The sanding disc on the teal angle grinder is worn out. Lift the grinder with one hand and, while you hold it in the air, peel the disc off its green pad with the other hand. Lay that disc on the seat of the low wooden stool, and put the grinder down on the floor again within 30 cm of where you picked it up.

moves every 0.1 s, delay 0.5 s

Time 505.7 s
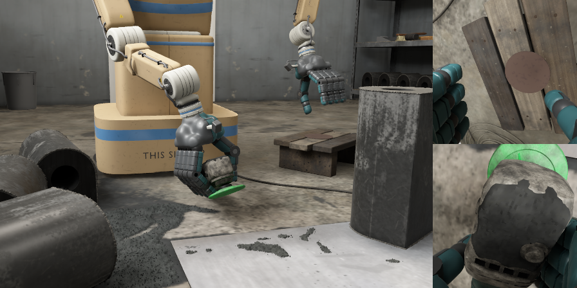C512 R504581527532595499418527450061t500454679i543540684m514541684r486540684l457540684e436490589 L596542658526592470453539579113t500571680i543432683m514432683r486432683l457432683e590407713

R493496499505504504500
R488499502507506504500
R486501505506508504500t500526494
R481505506506510505500
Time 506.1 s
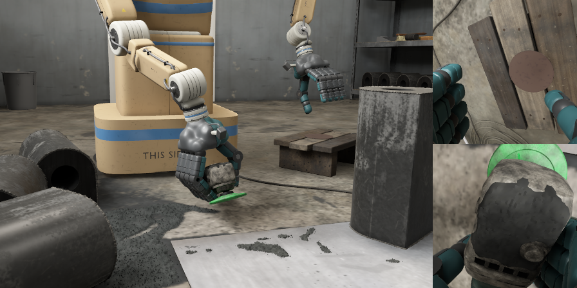C512 R504583526529596501416526452061t500454679i543540684m514541684r486540684l457540684e437489587 L596542658527591468454542579113t500571680i543432683m514432683r486432683l457432683e589407714

R480506507507511505500
R483505507507509504500
R488502505506507503500
R492499503504504502500
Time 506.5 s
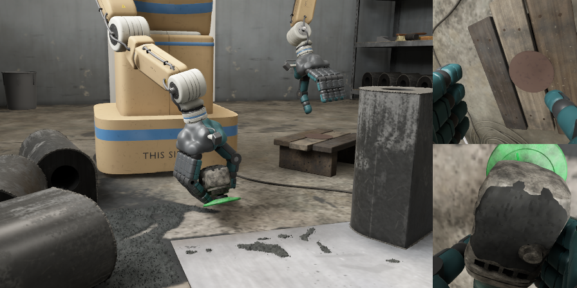C512 R500584527525596508411526463060t500455680i543540683m514540683r486540683l457540683e438486582 L596542657527591468454541579113t500571680i543432683m514432683r486432683l457432683e589407714

R495497501502502501500
hold
R499494501
R499494501500500499500
